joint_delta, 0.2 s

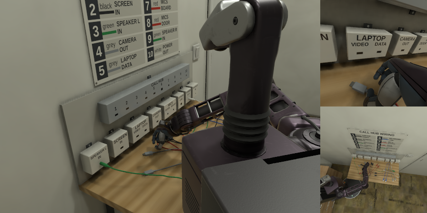R joints 97 21 -120 91 -130 28 -73, 576 55 891, -4 49 -87, 100 8 0, 13, tips 14 22 91, 14 58 92, 5 36 62, -9 34 55, -18 33 50. Torso joints 627. Base. Camera -241 188 1422, 90 -18 -40, -22 -97 -5

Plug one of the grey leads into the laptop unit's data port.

R466480514480467510518501t500500500i500500500m500500500l499500500
